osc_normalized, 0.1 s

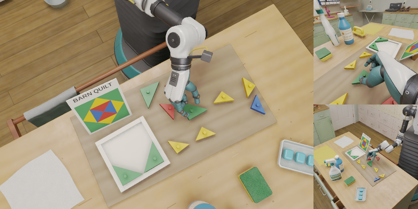R 493 -327 950, 62 9 -78, 15 -99 0, 22, tips 15 21 124, 15 73 126, 6 43 74, -10 41 66, -21 39 60. Base. Camera 585 -558 1850, -19 17 -97, 68 74 0

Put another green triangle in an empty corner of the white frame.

[0.001, -0.001, 0.002, 0.000, 0.000, 0.000, 0.53, 0.000, 0.000, 0.000, 0.000, 0.000, 0.000, 0.000, 0.000, 0.000, 0.000, 0.000, 0.000, 0.000, 0.000, 0.000, 0.000, 0.000, 0.000]
